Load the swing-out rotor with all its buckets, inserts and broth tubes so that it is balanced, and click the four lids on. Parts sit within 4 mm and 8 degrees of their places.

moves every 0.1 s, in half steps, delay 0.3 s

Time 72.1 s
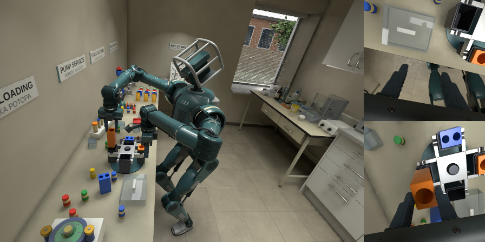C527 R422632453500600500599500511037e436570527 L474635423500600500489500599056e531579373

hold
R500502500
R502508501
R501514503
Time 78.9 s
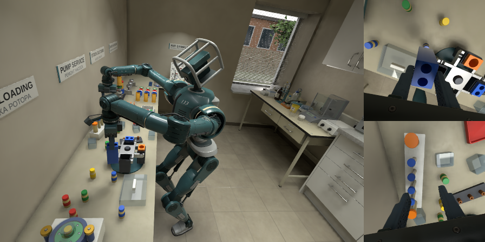C527 R385631547500600500598500520050e443578595 L438627423499600500476500597037e505574387

R485572537502496501500 L515518534501510498500
R493562514 L505512513501504498500
R497544505499498502500
R500520500
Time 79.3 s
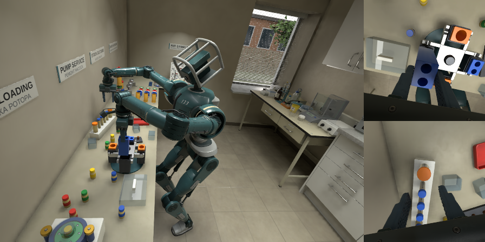C527 R380642562500600500597500524050e445584600 L444629437499600500490499599037e503573388

R503506499
R501500498
hold
hold
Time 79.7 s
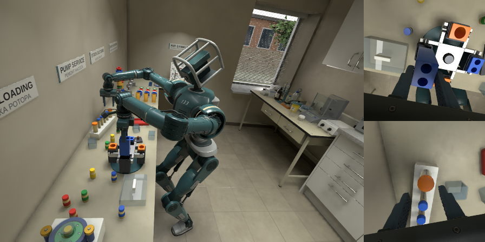C527 R380648563499600500597501525050e445586600 L444630437500600501490499599037e503574388

hold
hold
R499498497
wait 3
L500510500
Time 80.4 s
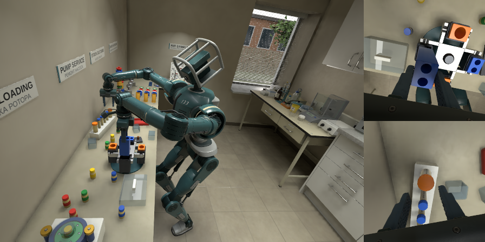C527 R380648562499600500597501525050e445586600 L444630437500600501490499599037e503574388

L501520498501500498500
L499522497500498496500
L499516497
hold
hold
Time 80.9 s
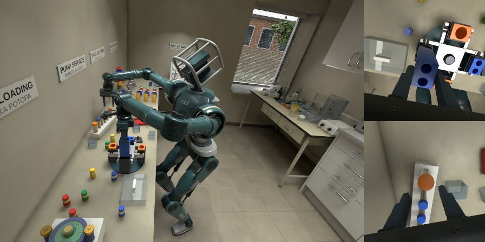C527 R380648562499600500597501525050e445586600 L444633437501600501490499599037e502575388

L500500500
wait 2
L498506499
L496514498
L496522498
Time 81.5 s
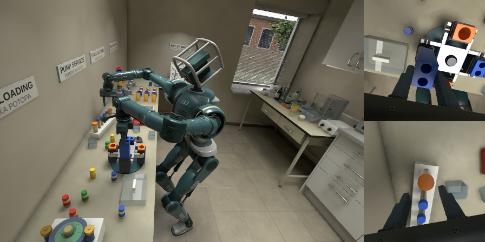C527 R380648562499600500597501525050e445586600 L444634437502600501489500599037e502576388

L500530500
L502548501e496516498
Re499492497 L500564500e495522497
R500500500 L500570500e492530498
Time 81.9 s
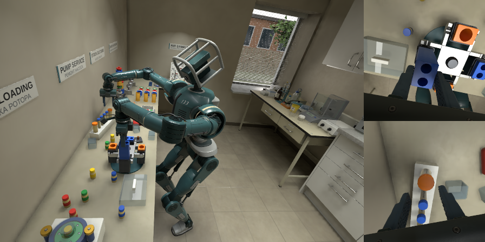C527 R380648562499600500597501525050e445586600 L444638436502600501489500599037e501578388

L500566500e491528500
L500550500
L500530500
L500514500
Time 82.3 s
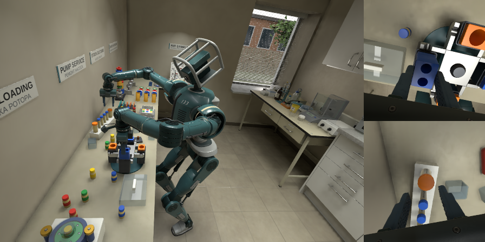C527 R380648562499600500597501525050e445585600 L444652436501600501489500599037e500584388

hold
hold
R500514504501500498500
R503528508 L500504500500500500510
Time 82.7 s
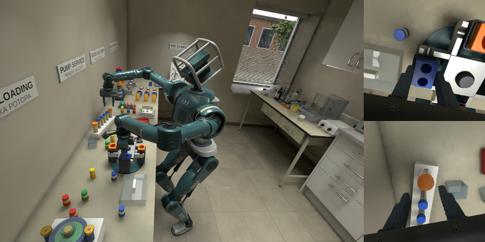C527 R380648562499600500597501525050e445585600 L444658437501600501489499599037e499586388

R502534510 L500504500500500500507
R503534508
R503530504
R500526500500500500480
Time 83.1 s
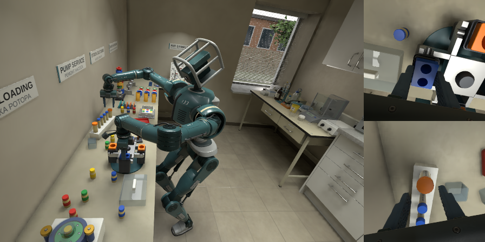C527 R380652563500600500597500525050e445587600 L444658437501600501489499599046e499586388

R500516500
R500506500
R500502500
hold
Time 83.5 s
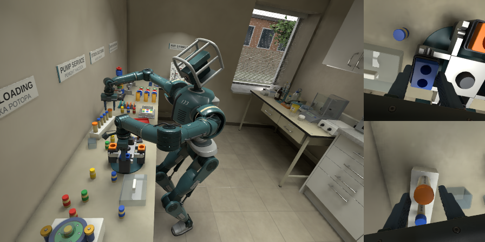C527 R380658564500600500597500525045e444589600 L444658437501600501489499599044e499586388

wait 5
R500502500
hold
hold
R499478502 L500476500
R499450502 L501448498500498500500
R500420500 L506422492500486500500
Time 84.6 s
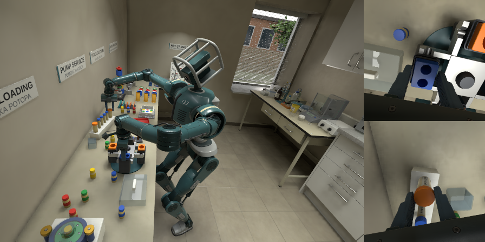C527 R380658564500600500597500525034e444589600 L444658437501600501489499599044e499586388

R501404498 L514412480500474500500
R506396492e504464495 L528420456500468500500
R516402481501502498500 L543442434500466500500
R532420456 L552468418500466500500e580488458
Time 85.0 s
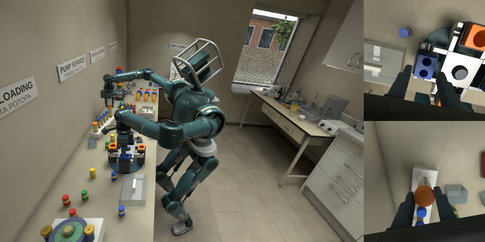C527 R380645564500600500597500525034e446585601 L445645435501600501482499598044e503579386

R551444436500502500500 L557488412498468499500e587500457
R561472423500504500500 L558498410498468499500e587512462
R566492418 L556502409500466500500e586516468
R566500416499504497500 L556502409500466500500
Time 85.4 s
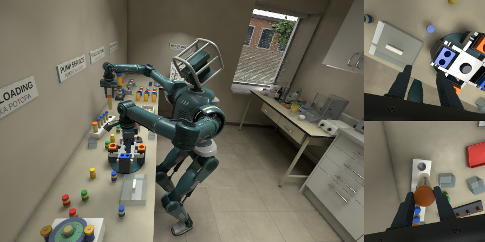C527 R386626557500600500597500524034e447578600 L455634420500600501457499590044e521577377

R568500417 L557500412498468499500
R568502417 L553502417499470497500
R566502416500502500500 L548504423498472499500
R566500416500504500500e484472459 L536506442500478500500
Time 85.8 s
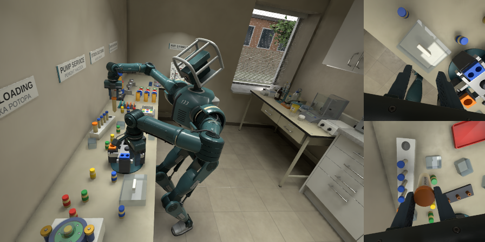C527 R400624539501600500598499521034e445575597 L467634399500600501436499576044e540581371

R566498416498504499500e483470452 L524506463500486500500
R566500418499504497500e481472447 L510504483498494499500
R566502418e482472440 L502502496498498499500
R563500419500502500500
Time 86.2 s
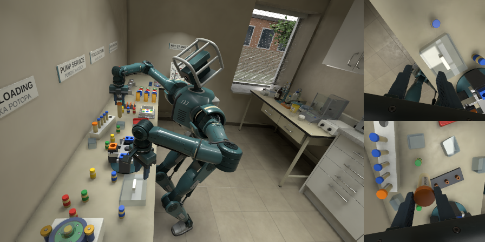C527 R415624520500600500598500519034e442570588 L477635384500600501422500563044e551586369

R566498418500504500500 L500500500
R566500418
R564500417498502499500e494474420
R564500417498504499500e499472413
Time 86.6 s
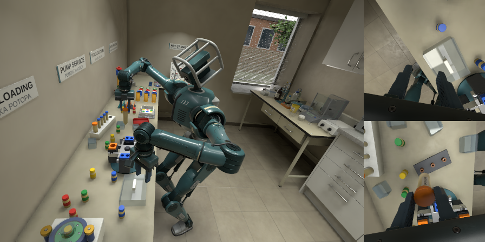C527 R429623501500600501599500517034e438564573 L478636383501600500421500561044e552586369

R564498417500504500500e503476410
R564500417e508482409
R564502417500502500500
R560502420498504499500
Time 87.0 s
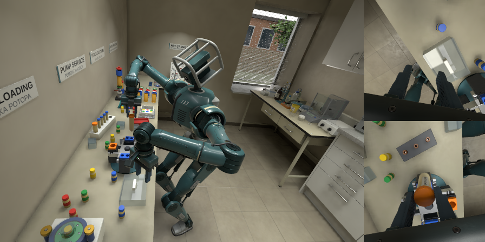C527 R444623482501600500599499514034e437558554 L478635383500600500421500562044e552586369

R556506429
R539512450499502502500
R523516471
R508512488
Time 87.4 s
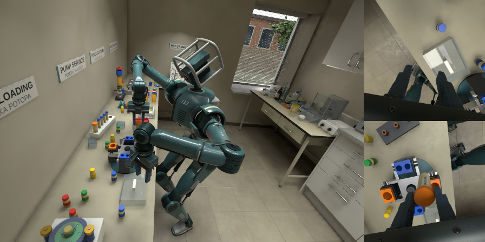C527 R458624464501600500599499512034e440557534 L478636383500600500421500562044e552586369

hold
hold
hold
hold
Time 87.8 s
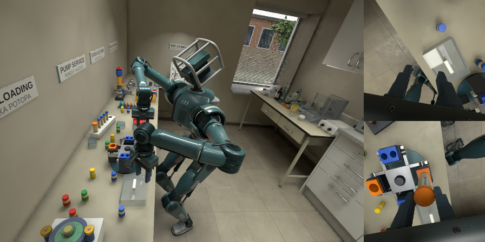C527 R462627458500600500599500512034e442557529 L478636383500600500421500562044e552586369

R498512495501500498500
R498526490504500497500
R499536493
R501540498
R502552501e496514489
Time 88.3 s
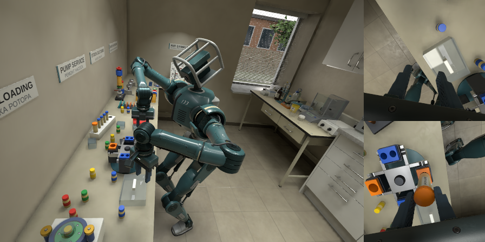C527 R462629458501600501599499512034e441559527 L478636383500600500421500562044e552586369

R502564501
R501566503
R501562503
R502546501
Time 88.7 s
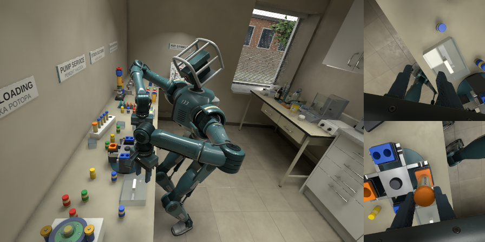C527 R462639457501600502599498512034e440563524 L478636383500600500421500562044e552586369

R502530501
R500514500
R500502500
hold
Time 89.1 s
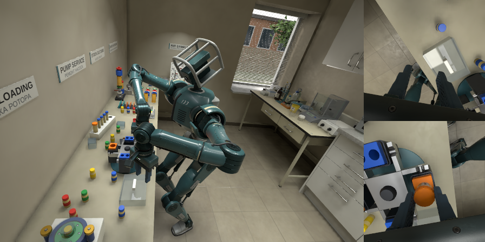C527 R462651457501600501599499511034e439568522 L478636383500600500421500562044e552586369

hold
R500500500500500500510
R500500500500500500508
hold
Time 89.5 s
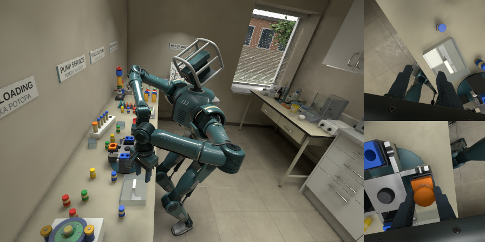C527 R462652457501600502599499512034e439568522 L478636383500600500421500562044e552586369

hold
R499488502
R496466503
R481456517500500500495
